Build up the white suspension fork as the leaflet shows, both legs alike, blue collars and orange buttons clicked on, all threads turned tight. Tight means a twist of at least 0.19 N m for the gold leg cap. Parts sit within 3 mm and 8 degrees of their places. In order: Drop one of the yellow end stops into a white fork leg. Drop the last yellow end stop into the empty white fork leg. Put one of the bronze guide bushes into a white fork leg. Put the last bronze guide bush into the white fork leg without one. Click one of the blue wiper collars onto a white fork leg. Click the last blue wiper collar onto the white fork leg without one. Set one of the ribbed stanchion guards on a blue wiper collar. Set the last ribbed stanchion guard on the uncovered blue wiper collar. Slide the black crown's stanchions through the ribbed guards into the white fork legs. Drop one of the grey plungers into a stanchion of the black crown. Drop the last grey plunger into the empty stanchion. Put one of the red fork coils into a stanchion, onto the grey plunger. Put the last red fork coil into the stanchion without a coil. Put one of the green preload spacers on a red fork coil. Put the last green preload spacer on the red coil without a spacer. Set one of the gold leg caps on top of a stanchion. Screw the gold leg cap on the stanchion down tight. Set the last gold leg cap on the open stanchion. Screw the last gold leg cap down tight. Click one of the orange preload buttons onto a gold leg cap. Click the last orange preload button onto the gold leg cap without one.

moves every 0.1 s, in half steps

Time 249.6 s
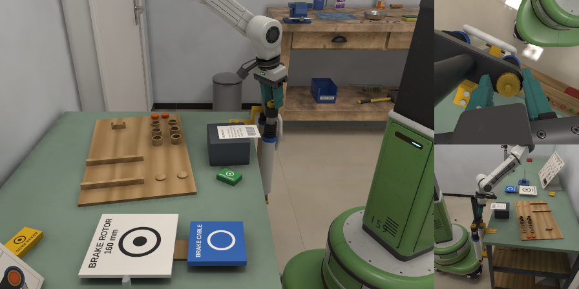C529 R545609519519597515561500421041e474503482

R498500501500428500500
R497500503500406500500e496584443
R497500503500394500500
R494500502501392502500e519598452
R493500501501392502500
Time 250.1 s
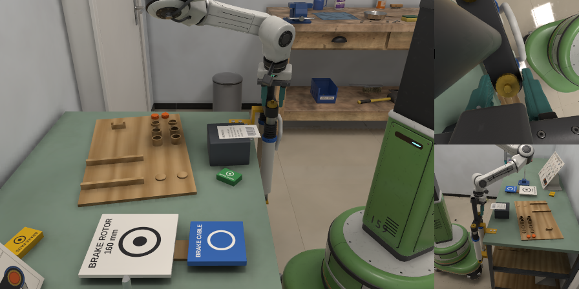C529 R544609520502597524600500493041e475524468

R494500500500392500500e537590473
R496500498500392500500
R497500497498396501500e551584485
R499500496498414501500
R499500496500438503480
